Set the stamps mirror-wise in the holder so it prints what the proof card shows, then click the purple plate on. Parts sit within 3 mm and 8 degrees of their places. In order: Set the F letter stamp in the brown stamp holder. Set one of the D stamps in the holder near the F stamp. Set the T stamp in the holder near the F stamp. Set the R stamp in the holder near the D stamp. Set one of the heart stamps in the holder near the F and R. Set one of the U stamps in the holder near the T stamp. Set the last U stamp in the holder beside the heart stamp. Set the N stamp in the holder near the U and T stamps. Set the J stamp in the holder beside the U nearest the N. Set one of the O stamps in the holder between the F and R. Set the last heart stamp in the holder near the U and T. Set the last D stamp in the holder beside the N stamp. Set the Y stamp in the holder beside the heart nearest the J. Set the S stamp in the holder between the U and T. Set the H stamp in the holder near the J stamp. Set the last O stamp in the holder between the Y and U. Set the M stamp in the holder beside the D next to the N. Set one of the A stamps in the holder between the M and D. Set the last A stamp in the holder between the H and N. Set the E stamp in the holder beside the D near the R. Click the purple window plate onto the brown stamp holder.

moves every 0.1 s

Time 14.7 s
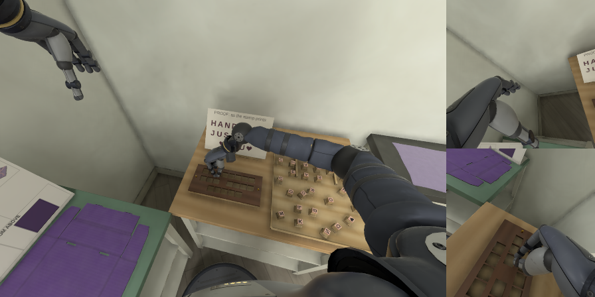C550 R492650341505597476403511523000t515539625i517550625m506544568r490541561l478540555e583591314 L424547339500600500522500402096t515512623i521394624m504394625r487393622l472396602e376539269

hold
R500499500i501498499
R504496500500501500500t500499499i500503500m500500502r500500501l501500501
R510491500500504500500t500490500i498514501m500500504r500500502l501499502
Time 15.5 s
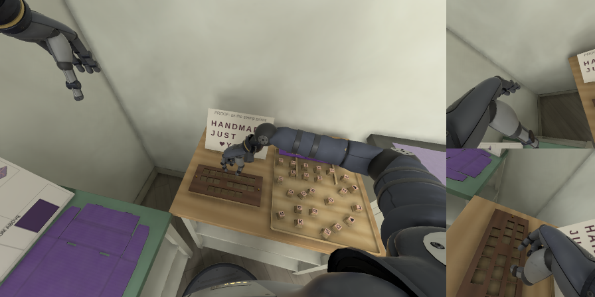C550 R511645342499598480412508548019t515523624i515571626m506544574r490541564l478539559e600585307 L425547339500600500522500402096t515512623i521394624m504394625r487393622l472396602e376539269

R567499500510525499500
R567500501511525497500r500499501
R566500501510525496500r500499501
R566500501509525496500t500501500
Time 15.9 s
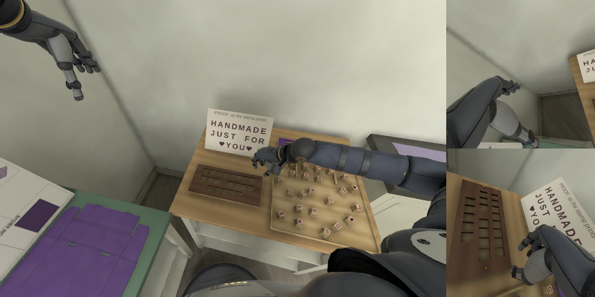C550 R540644343498600497437501577020t515523624i515572625m506544574r490540566l479539559e621576288 L424547339500600500522500402096t515512623i521394624m504394625r487393622l472396602e376539269

R566500502506525497500
R567500502502526499500
R567501503500526500500
R567501503499526500500
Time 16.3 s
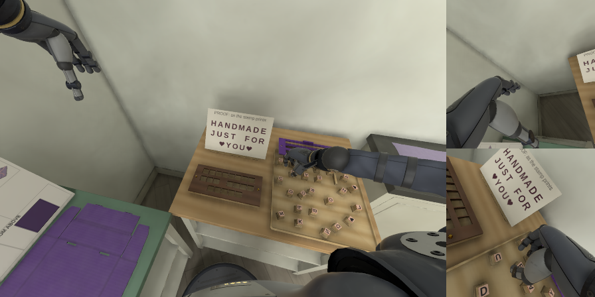C550 R570645345499600500470500596019t515523624i515572625m506544574r490540566l479539559e631563274 L424547339500600500522500402096t515512623i521394624m504394625r487393622l472396602e376539269

R567500503499526500500
R567500503500526499500
R567500503500526499500
R567500503500526500500
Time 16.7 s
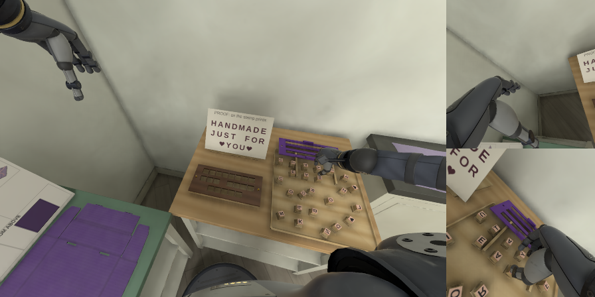C550 R599645346500600500509500600019t515524624i515572625m506544574r490540566l479539559e634551267 L424547339500600500522500402096t515512623i521394624m504394625r487393622l472396602e376539269

R567500503500526500500
R565502502500525499500
R556505502500522499500
R545507502500518500500
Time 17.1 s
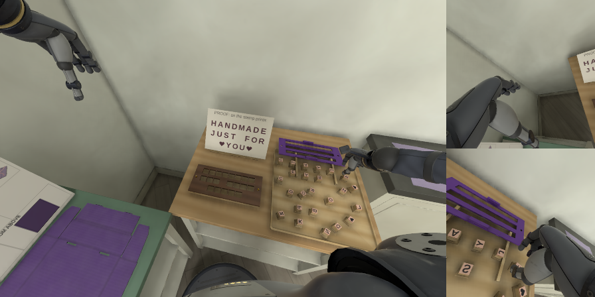C550 R625646347499600500543500590019t515524624i515572625m506544574r490540566l479539559e634547265 L424547339500600500522500402096t515512623i521394624m504394625r487393622l472396602e376539269

R528507501500511500500
R514505500500505499500
R504503500500502499500
hold
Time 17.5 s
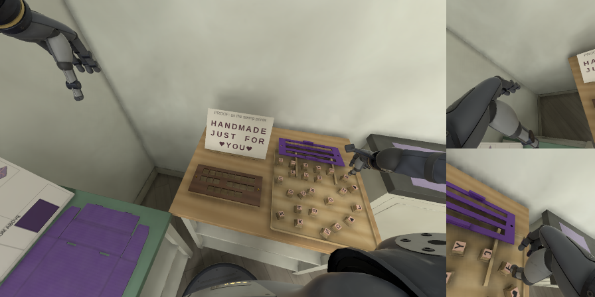C550 R631648347500600500550500587019t515524624i515572625m506544574r490540566l479539559e634548266 L424547339500600500522500402096t515512623i521394624m504394625r487393622l472396602e376539269

hold
hold
R500501499t500499500i499501500
R499503497500501500500t500504500i500497500m500500499
R497506494500502500500t500501500i500499500m500499500
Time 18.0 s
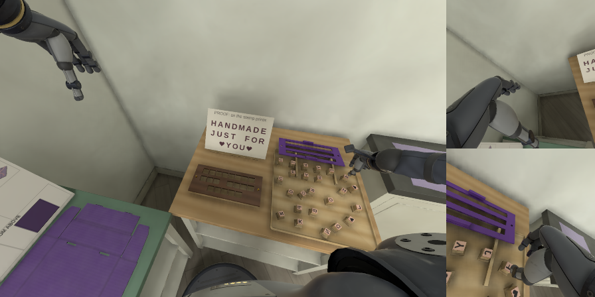C550 R631649347500600500551500586019t515524624i515571625m506544574r490540566l479539559e634548266 L424547339500600500522500402096t515512623i521394624m504394625r487393622l472396602e376539269

R495508492500502500500t501505499i501496499m500500499
R496507493500502500500t500499500i500501500m500500501
R498504495
Ri499502501
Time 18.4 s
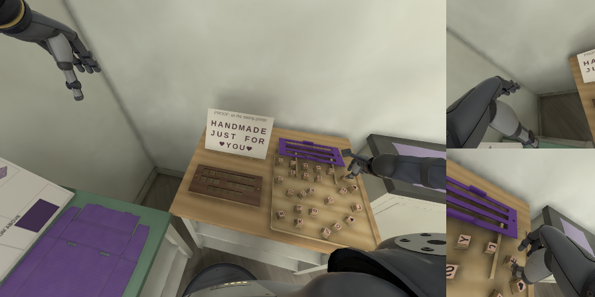C550 R629651344500600500553500585016t515526624i516571625m506543574r490540566l479539559e634549266 L425547339500600500522500402096t515512623i521394624m504394625r487393622l472396602e376539269

hold
R500500500
Ri500499500
R500501500t500503501i500496500
R500504500500501500500t500503500i500495499m500500499
R499509500t500502500i500497500m500500499
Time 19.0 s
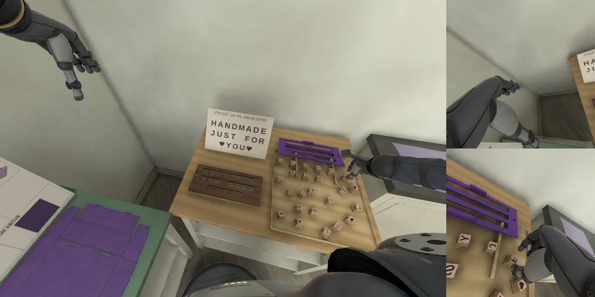C550 R629652344500600500553500585014t515527625i515568626m506543574r490540566l479539559e634549266 L425547339500600500522500402096t515512623i521394624m504394625r487393622l472396602e376539269

R499512500t500505499i500495499
R500513499t501510498i501490498m500500497r500500497l500500498
R500510499t500503500i500496500m500500501r500500501l500501500
R500507500t500501501i500499501r500500501l500500501
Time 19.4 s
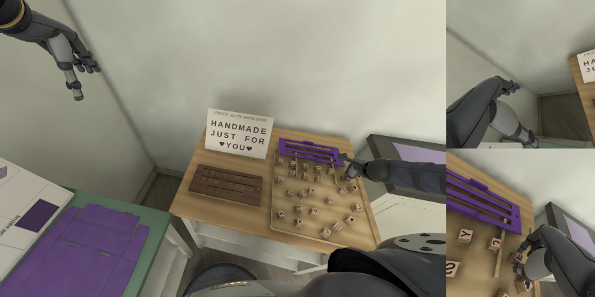C550 R629657344500600500554500584006t515532624i515563625m506543572r490540564l479539558e634553268 L424547339500600500522500402096t515512623i521394624m504394625r487393622l472396602e376539269

R500504500t500501499i500498499m500500501r500500501l500500501
Rt501511497i502489496m500500497r500500497l500500498
Rt502517494i503483494l501500497
Rt501516495i502485495m500500497r500500497
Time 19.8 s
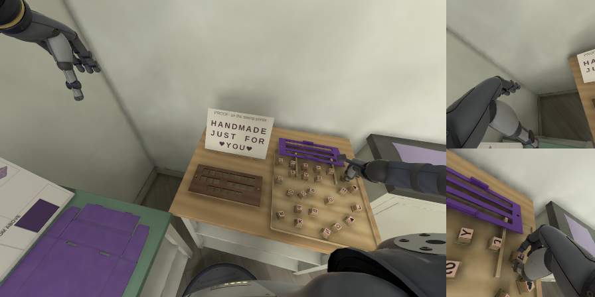C550 R629658344500600500554500584004t516533623i516561624m507543572r490540564l479539558e634554268 L424547339500600500522500402096t515512623i521394624m504394625r487393622l472396602e376539269

Rm500500497r500500497l501501497
Rm500500497
Rm500500497r500500497l500500498
Rm500500497r500501497l500500498
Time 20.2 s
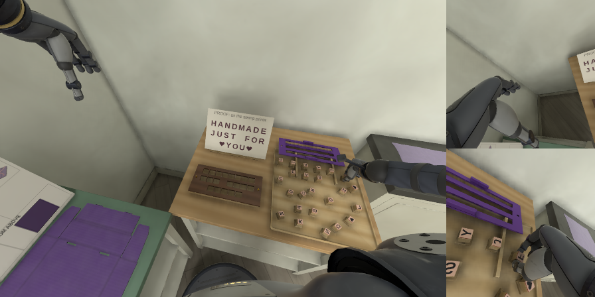C550 R629658344500600500554500584004t515533624i516561625m507543568r490540560l479540555e634554268 L424547339500600500522500402096t515512623i521394624m504394625r487393622l472396602e376539269

hold
R500496500m500500497r500501498l500501498
R499490500
R497479500500499500500
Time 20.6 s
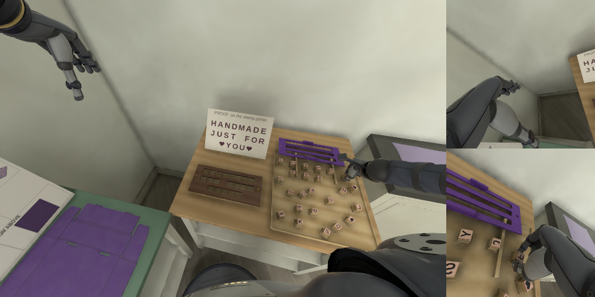C550 R629656344500600500554500584004t515533624i516561625m507544565r490541558l478541552e634552267 L424547339500600500522500402096t515512623i521394624m504394625r487393622l472396602e376539269

R492471500500497500500t502515495m500501498r500501499l500501499
R479471499500492500500
R463477499500485500500e501490493
R446487499500478500500r499501499e500500498
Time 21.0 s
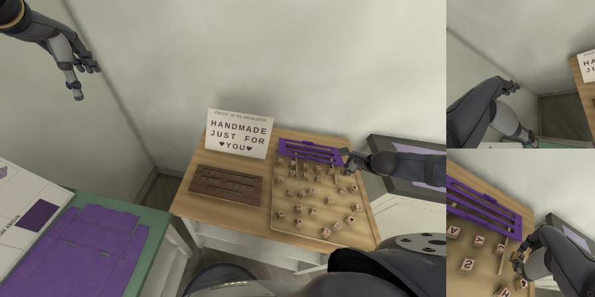C550 R620645344500600500543500590004t515533623i516561625m507545563r490542557l478542552e635545264 L425547339500600500522500402096t515512623i521394624m504394625r487393622l472396602e376539269

R434495499500474500500e500508503
R428500498499472500500
R428500499500471500500
R427500498500471501500
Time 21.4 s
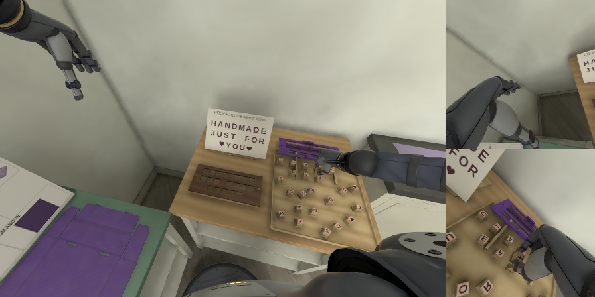C550 R590643343501600500503500600004t515533623i516561625m507545563r489542556l478542551e634551267 L424547339500600500522500402096t515512623i521394624m504394625r487393622l472396602e376539269

R427500498500471501500
R427500499499471501500
R427500499499471501500
R428500500497471503500e481534531
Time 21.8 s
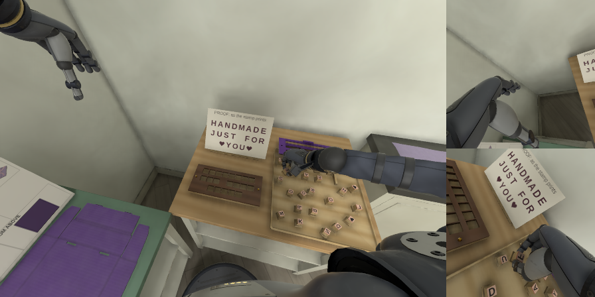C550 R558643342500600499460501592004t515533623i516561625m507545563r489542556l478542551e630566277 L425547339500600500522500402096t515512623i521394624m504394625r487393622l472396602e376539269

R428500500495471504500e475531537
R428500500494471504500
R428500499493471503500
R427500500492471502500
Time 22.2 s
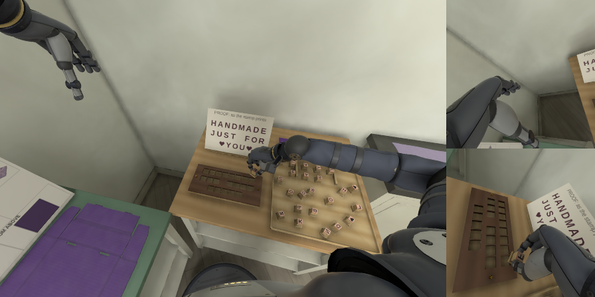C550 R527644341497599489425505566004t515533623i516561625m507545563r489542556l478542551e616579294 L424547339500600500522500402096t515512623i521394624m504394625r487393622l472396602e376539269

R427501500492471501500
R433503500493474501500
R442507499494478501500
R459513498495484500500
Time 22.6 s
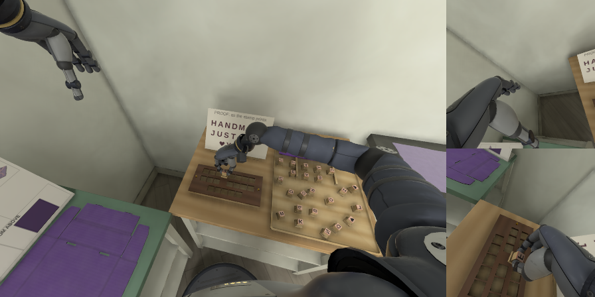C550 R498645341502597478406510532004t515533623i516561625m507545563r489542556l478542551e592588311 L425547339500600500522500402096t515512623i521394624m504394625r487393622l472396602e377539269

R477516499498491500500
R491512500500496500500
R498508500
hold
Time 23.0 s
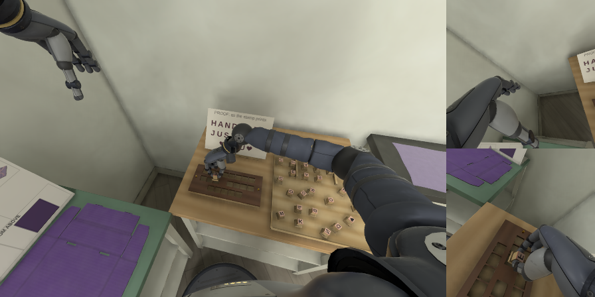C550 R492650341505597476403511523004t515533623i516561625m507545563r489542556l478542551e583591313 L425547339500600500522500402096t515512623i521394624m504394625r487393622l472396602e376539269

hold
hold
R501502498500499500500
R502504496e502498500
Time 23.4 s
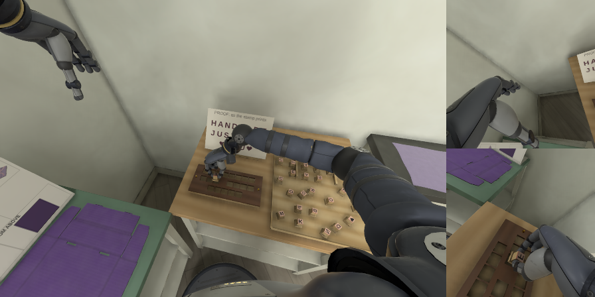C550 R492651340505597476403510522004t515533623i516561625m507545563r489542556l478542551e584591313 L425547339500600500522500402096t515512623i521394624m504394625r487393622l472396602e376539269

R502505497
R501505499
R500504500
R499502502
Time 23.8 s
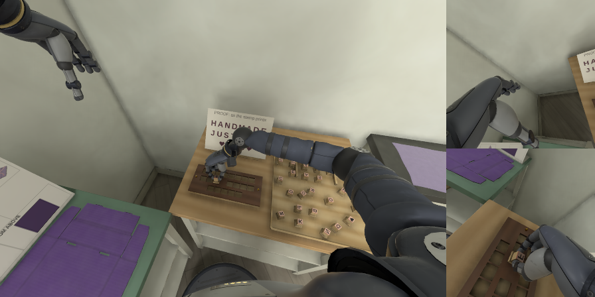C550 R492653340505597476403510522004t515533623i516561625m507545563r489542556l478542551e584591313 L424547339500600500522500402096t515512623i521394624m504394625r487393622l472396602e376539269

R499502502
R500503500502499501500
R501503497507499502500
R502503496512499502500
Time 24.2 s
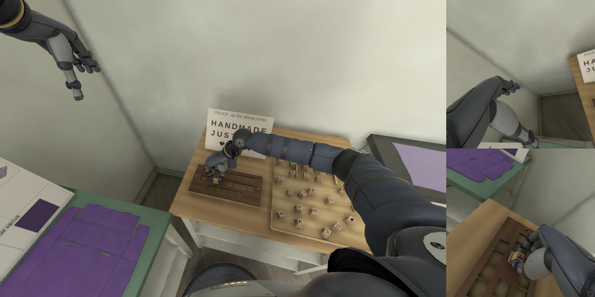C550 R492654340504598481403508522004t515533623i516561625m507545563r489542556l478542551e585592312 L425547339500600500522500402096t515512623i521394624m504394625r487393622l472396602e376539269

R502504494515500503500
R501505494515500504500
R501503496510500502500
hold
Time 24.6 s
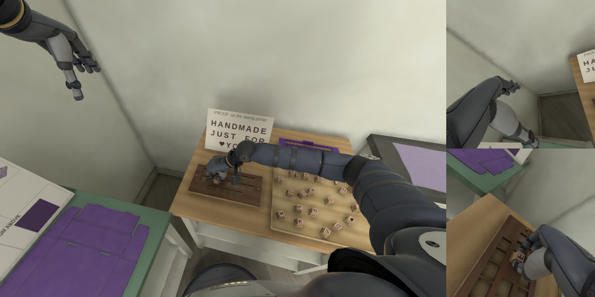C550 R492656339500600500402500522004t515533623i516561625m507545563r489542556l478542551e590594309 L424547339500600500522500402096t515512623i521394624m504394625r487393622l472396602e376539269

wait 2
R500500500t501511497i502489497
Rt500504499i500496499
R500500500t500499500i500501500
Rt500498500i500502500
R500499500
